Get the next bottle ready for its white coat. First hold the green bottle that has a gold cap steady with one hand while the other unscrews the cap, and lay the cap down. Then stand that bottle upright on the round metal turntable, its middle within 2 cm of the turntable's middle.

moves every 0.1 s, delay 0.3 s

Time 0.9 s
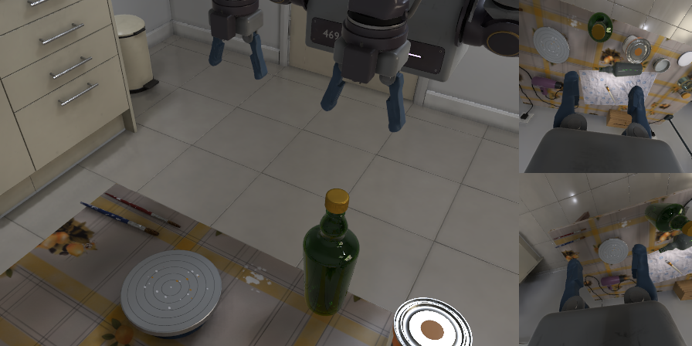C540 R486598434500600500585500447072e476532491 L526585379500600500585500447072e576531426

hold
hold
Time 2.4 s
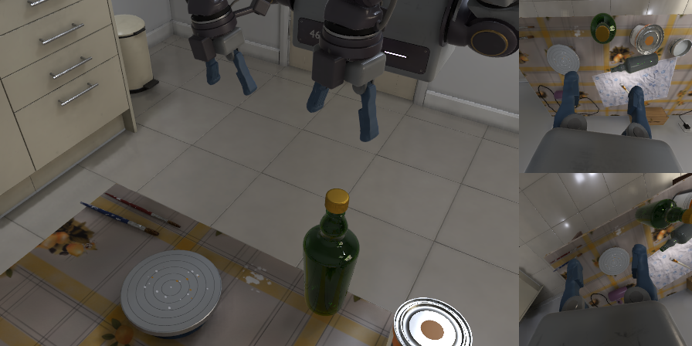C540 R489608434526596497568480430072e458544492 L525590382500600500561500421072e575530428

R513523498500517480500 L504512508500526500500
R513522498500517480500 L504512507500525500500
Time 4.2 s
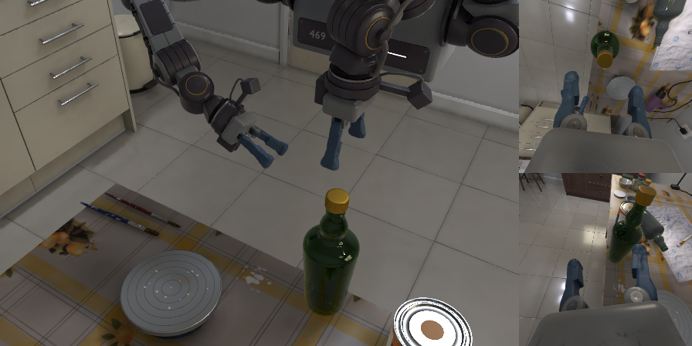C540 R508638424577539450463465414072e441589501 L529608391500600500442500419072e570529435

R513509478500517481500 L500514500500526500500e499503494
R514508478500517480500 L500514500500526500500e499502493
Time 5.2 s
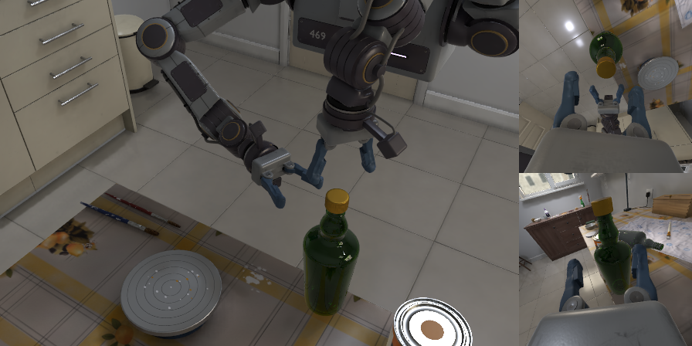C540 R518645408558502418419498442072e451617492 L529619392500600500403500475072e569532430

R500500499
hold
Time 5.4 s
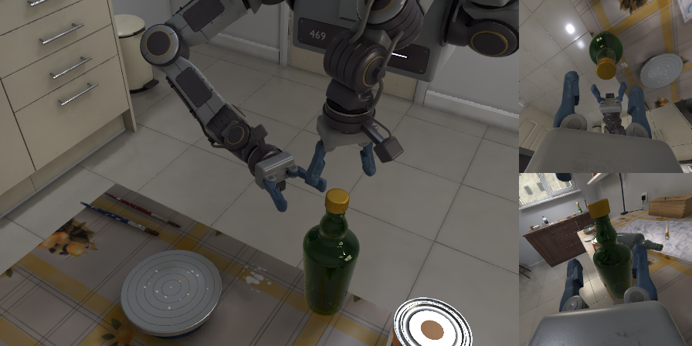C540 R519645407556500417417500444072e451618492 L529620392500600500402500478072e569532430

hold
hold
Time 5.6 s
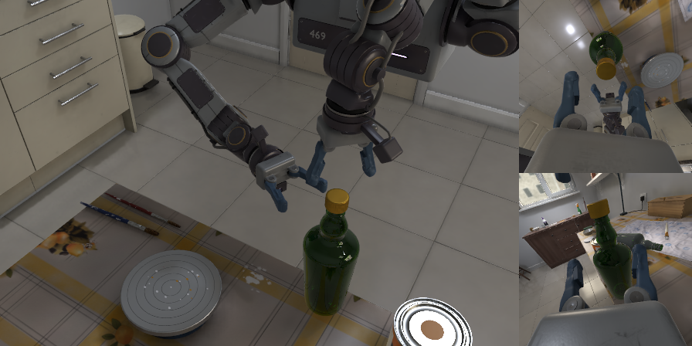C540 R519645407556500417417500444072e451618492 L529620392500600500402500479072e569532430

R503500496 L500503500500502500500
R507500490 L500507500500505500500
R514500479 L500515500500509500500e496504495
R520500470 L500521499499513501500e495507491
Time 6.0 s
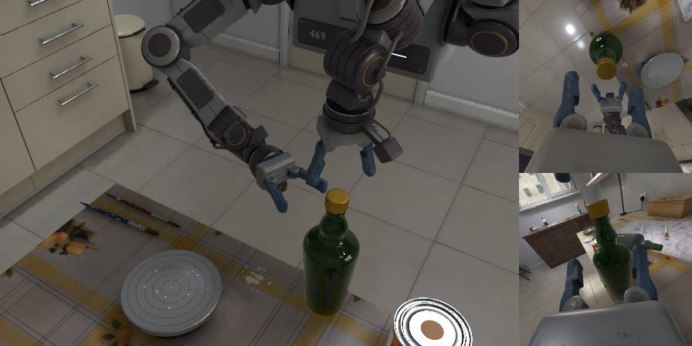C540 R519645407556500417417500444072e452618491 L529620392500600500402500479072e569532430

R523500465 L500525499499515501500e493508490
R523501464 L500525499499515500500e492509491
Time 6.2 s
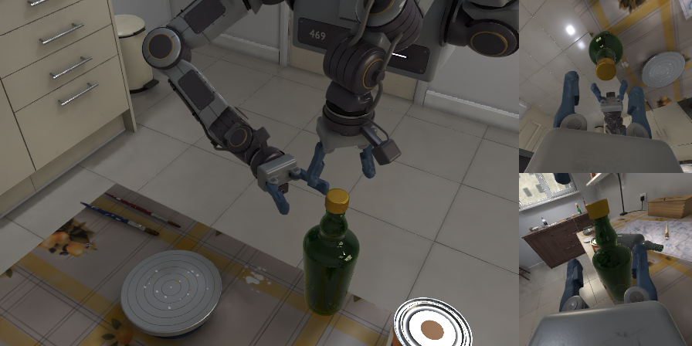C540 R521645404556500417417500444072e453619489 L529622392500600500401500483072e568533429

R521500469501500500500 L500522500500513500500
R517500474 L500518500500511500500
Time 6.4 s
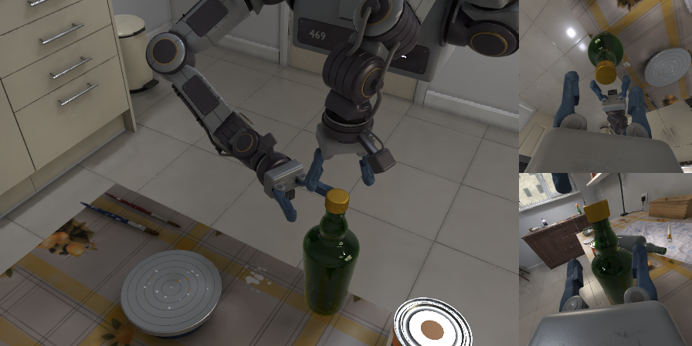C540 R524645400556499417417500444072e454620486 L529624391500600500401500489072e568533428

R513500481 L500513500500508500500e498505493
R508500487 L500509500500506500500e500504493
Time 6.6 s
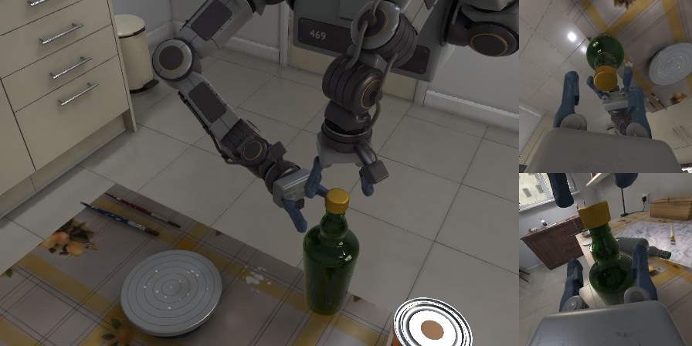C540 R528645393556500417417500444072e460621479 L529629391500600500400500499072e566535426

R504500493
hold
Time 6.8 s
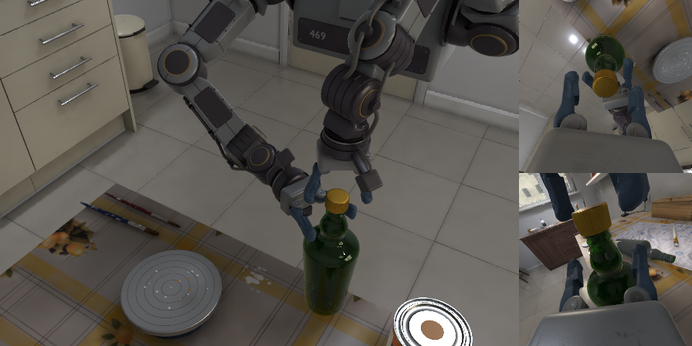C540 R531645389556500417417500444072e462622476 L529632391500600500400500505072e565537425

hold
hold
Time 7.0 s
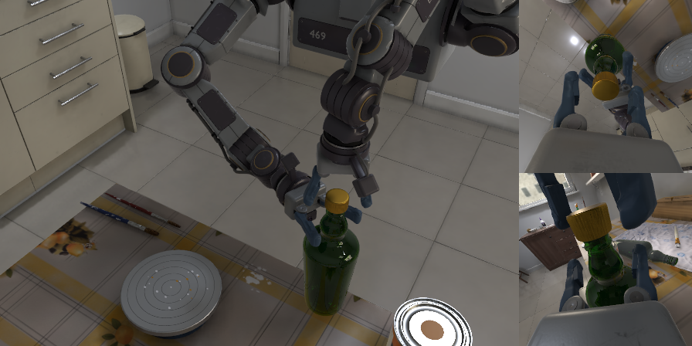C540 R531645388556500417417500444072e463622475 L529633391500600500400500507072e565537424

R500500500500500500460 L500500500500500500460
R500500500500500500460 L500500500500500500460
R500500500500500500460 L500500500500500500460
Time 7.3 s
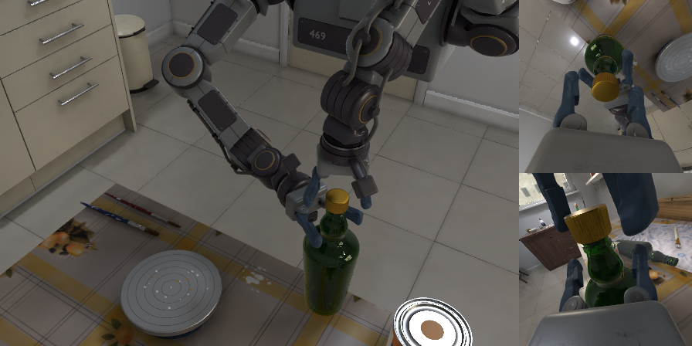C540 R532645388556500417417500444072e464622474 L529633391500600500400500508072e565537424

R500500500500500500460 L500500500500500500460
R500500500500500500460 L500500500500500500460
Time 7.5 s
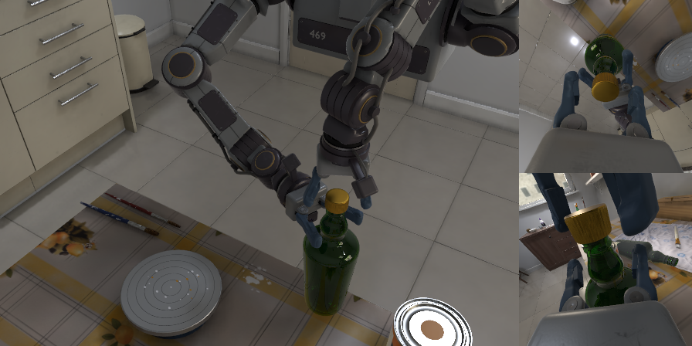C540 R532645388556500417417500444068e464622474 L529633391500600500400500507067e565537424

R500500500500500500460 L500500500500500500460
R500500500500500500460 L500500500500500500460
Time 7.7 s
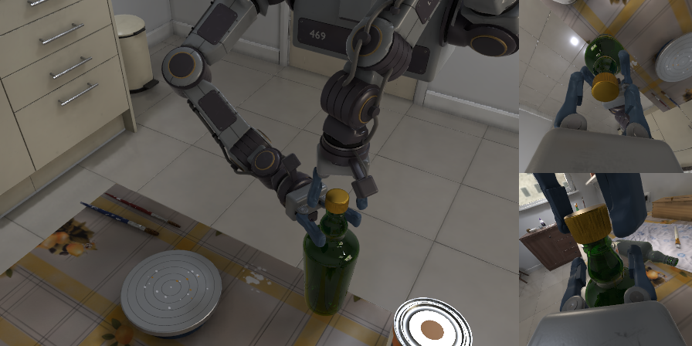C540 R532645388556500417417500444052e464622474 L529633391500600500400500508051e565537424

R500500500500500500490 L500500500500500500465
R500500500500500500490
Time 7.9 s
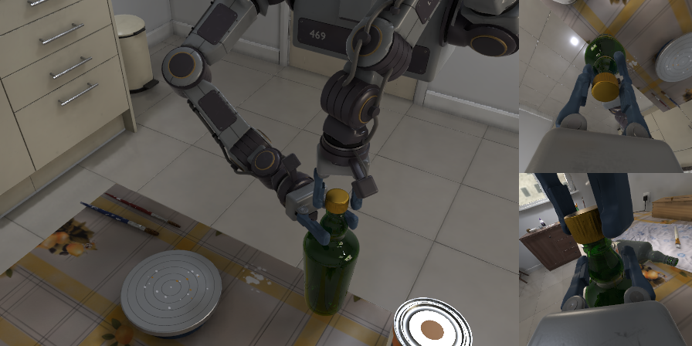C540 R532645388556500417417500444044e464622474 L529633391500600500400500508037e565537424

R500500500500500500490
hold
